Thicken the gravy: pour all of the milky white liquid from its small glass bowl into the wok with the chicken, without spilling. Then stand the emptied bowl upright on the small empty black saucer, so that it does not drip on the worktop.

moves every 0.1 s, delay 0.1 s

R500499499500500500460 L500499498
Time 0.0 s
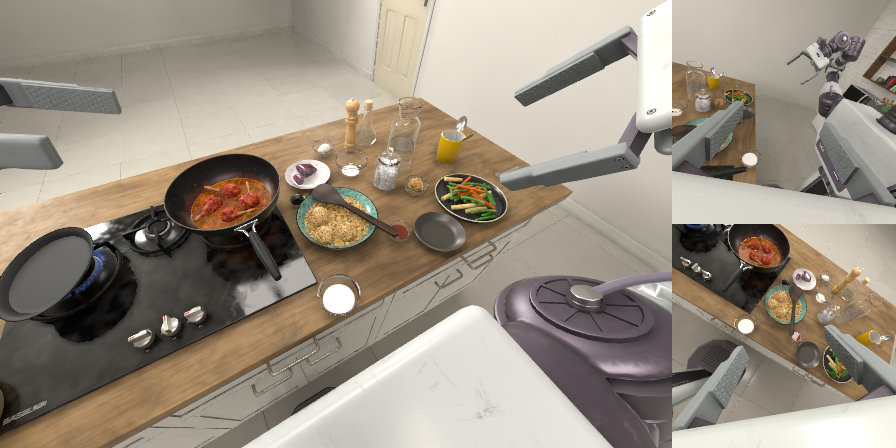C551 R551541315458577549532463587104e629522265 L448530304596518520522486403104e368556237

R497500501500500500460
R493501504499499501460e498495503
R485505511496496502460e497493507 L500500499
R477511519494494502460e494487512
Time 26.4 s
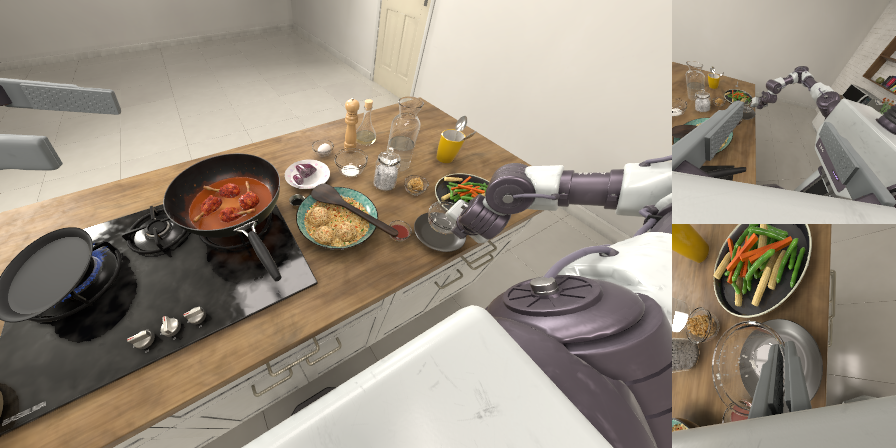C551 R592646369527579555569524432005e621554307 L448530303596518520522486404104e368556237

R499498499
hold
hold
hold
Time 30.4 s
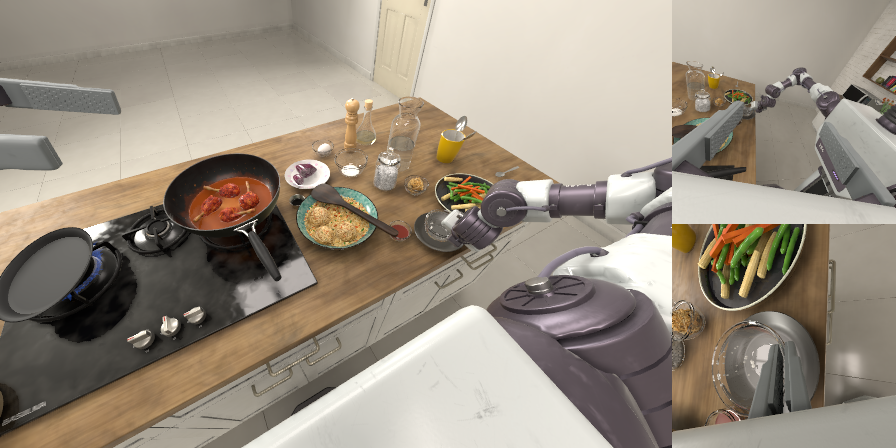C551 R592655368526580554569524431005e620558308 L448530303596518520522486404104e368556237

hold
R500499499500500500524
hold
hold
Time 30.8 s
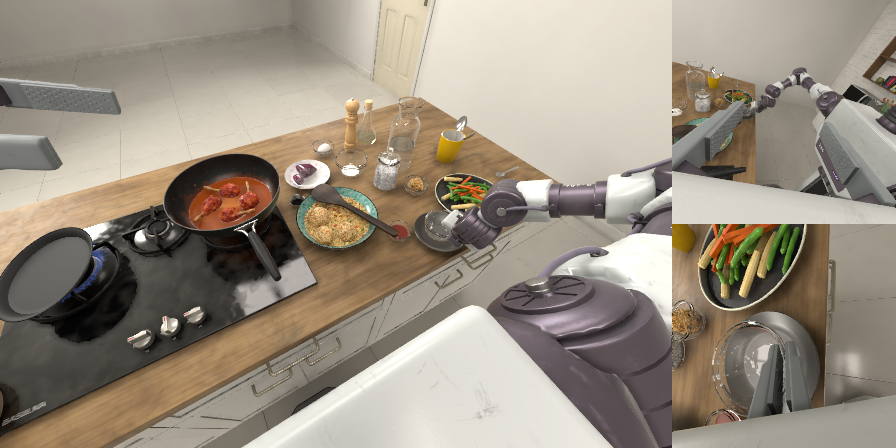C551 R592655368526580554569524431009e620558308 L448530303596518520522486404104e368556237

hold
hold
hold
R500498498
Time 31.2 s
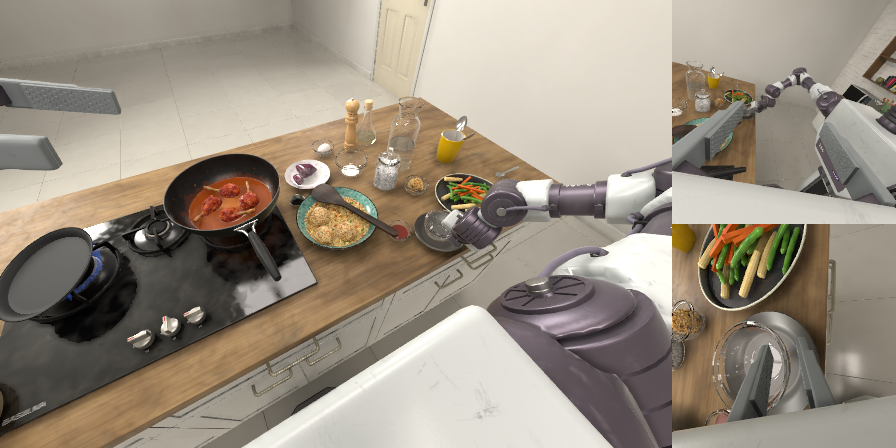C551 R592655368526580554569524431030e620558308 L448530303596518520522486404104e368556237

R500494497
R500487496
R499477494
R500467493501500500500
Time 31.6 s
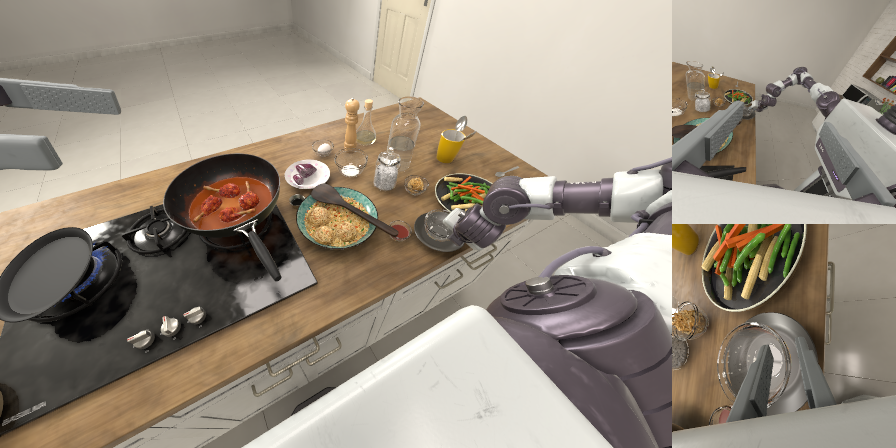C551 R592651367526580554569524431030e621556307 L448530303596518520522486404104e368556237

R503454497502500499500
R506447503503500498500
R508449511504500498500
R508458516504500498500
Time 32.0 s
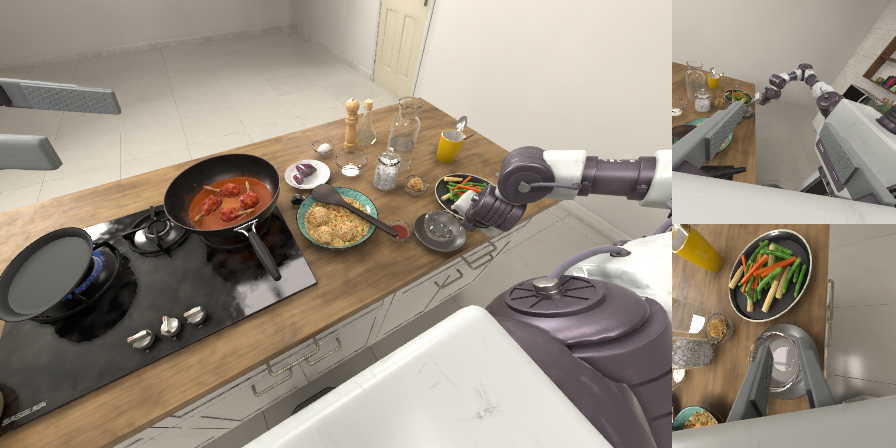C551 R593633367527578557569525433030e623548304 L448530303596518520522486404104e368556237

R507471516503500498500
R505483511
R503492505
hold
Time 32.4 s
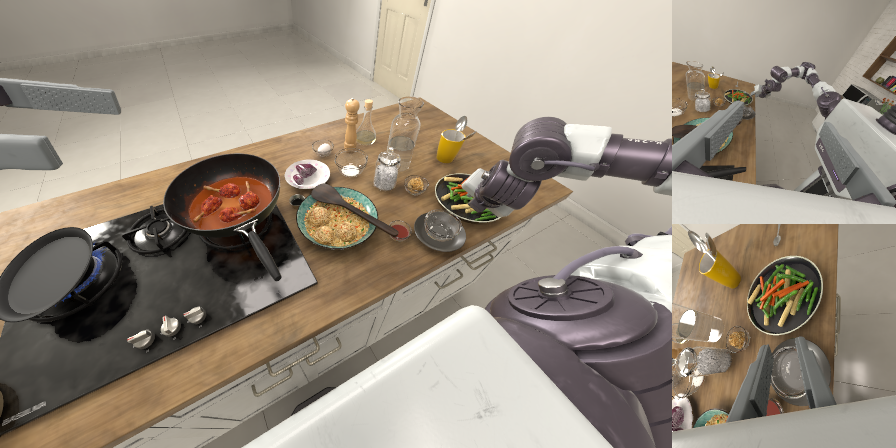C551 R596623373528575559570526433030e624545302 L448530303596518520522486404104e368556237

hold
hold
hold
hold
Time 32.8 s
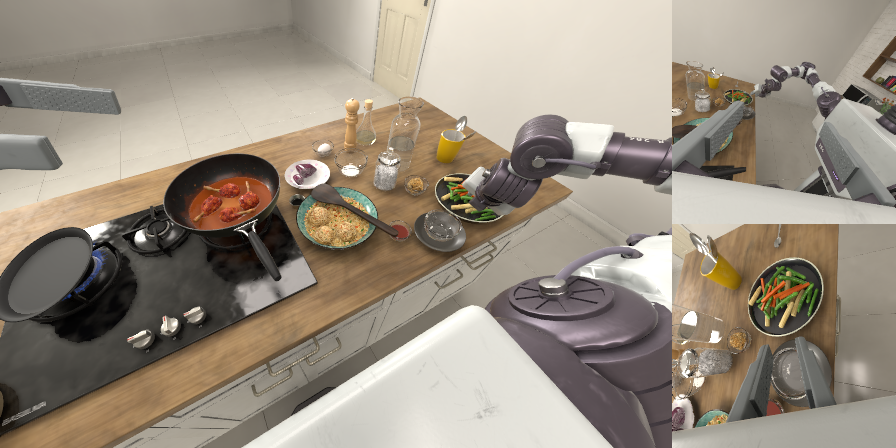C551 R596622373529575560570526433030e624545302 L448530303596518520522486404104e368556237

hold
R500500499
hold
hold
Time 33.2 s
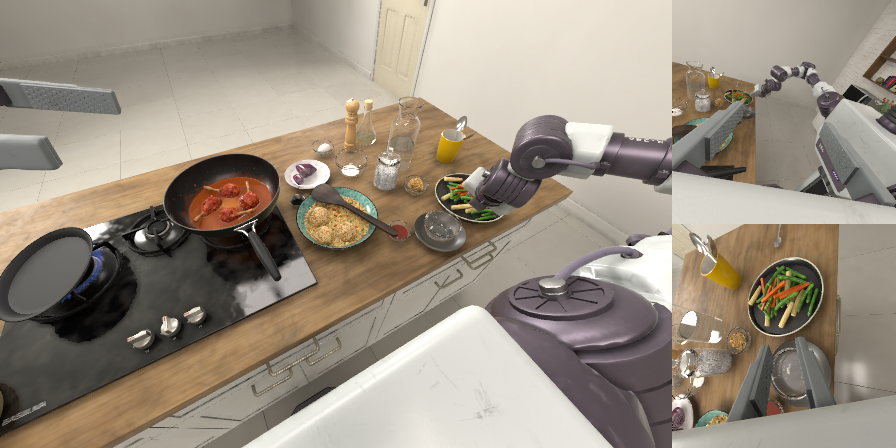C551 R596622373529575559570526433030e624545302 L448530303596518520522486404104e368556237

hold
hold
hold
hold
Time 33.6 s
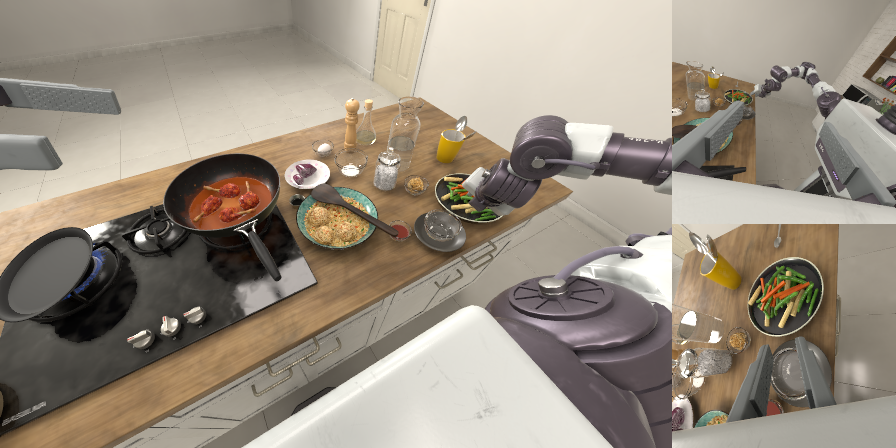C551 R596622373529575559570526433030e624545302 L448530303596518520522486404104e368556237

hold
hold
hold
hold
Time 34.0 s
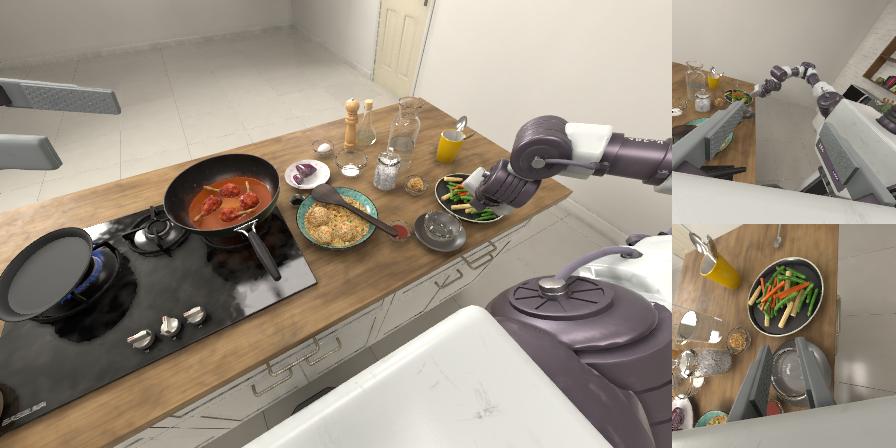C551 R596622373529575560570526433030e624545302 L448530303596518520522486404104e368556237

hold
hold
hold
hold
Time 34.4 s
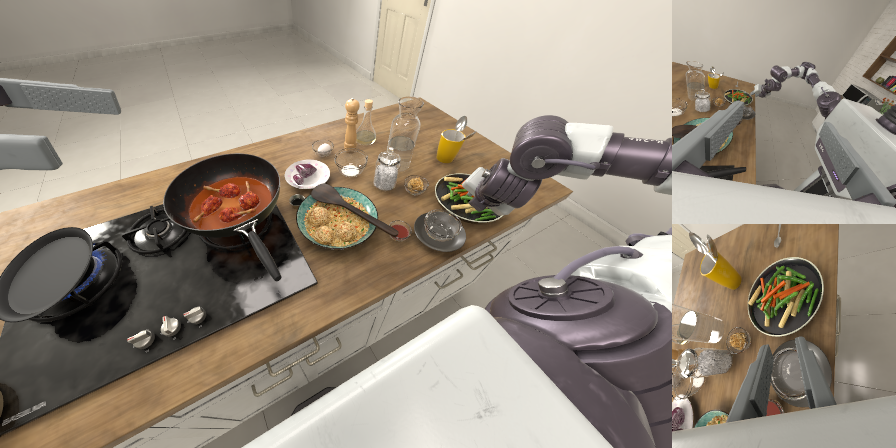C551 R596622373529575560570526433030e624545302 L448530303596518520522486404104e368556237

hold
hold
hold
hold
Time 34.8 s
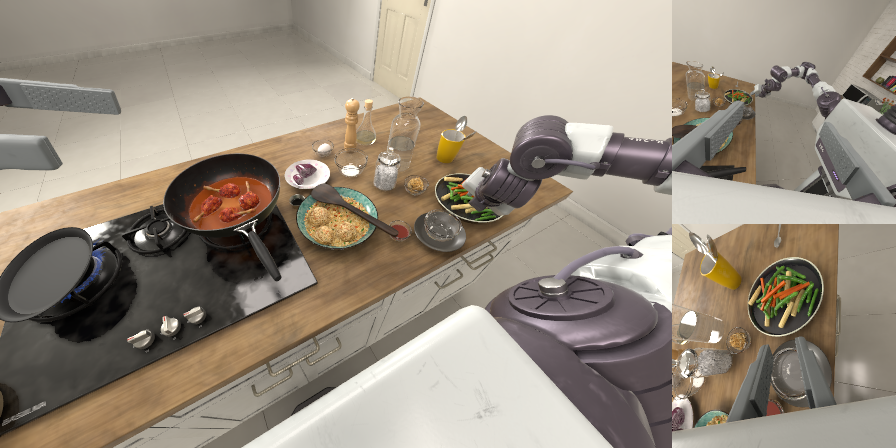C551 R596622373529575560570526433030e624545302 L448530303596518520522486404104e368556237

hold
hold
hold
hold
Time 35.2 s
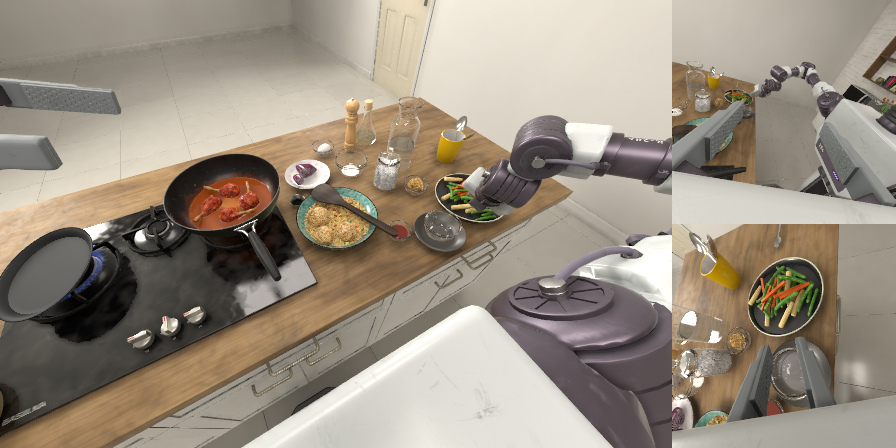C551 R596622373529575560570526433030e624545302 L448530303596518520522486404104e368556237

hold
hold
hold
hold
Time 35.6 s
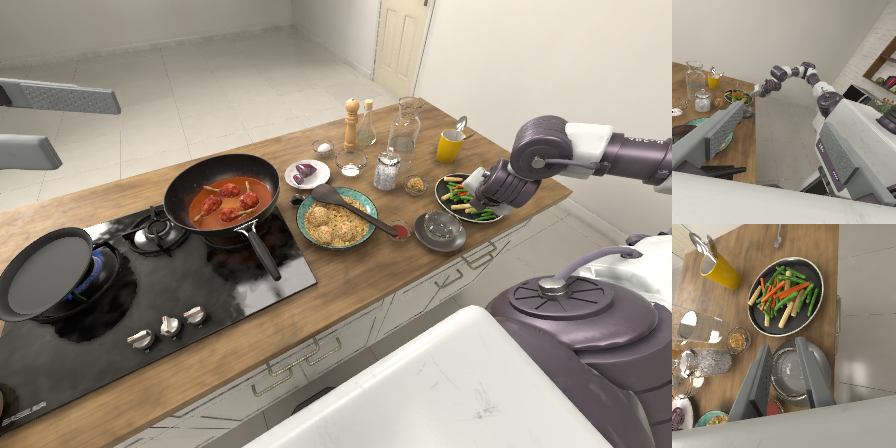C551 R596622373529575560570526433030e624545302 L448530303596518520522486404104e368556237

done
